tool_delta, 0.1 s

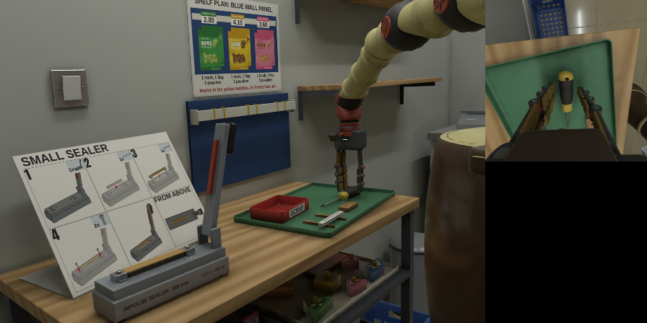R 327 337 1412, 0 100 -2, 68 -2 -73, 50. Camera 380, -1 17 99, 100 5 0

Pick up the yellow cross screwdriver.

R501499513500501500500
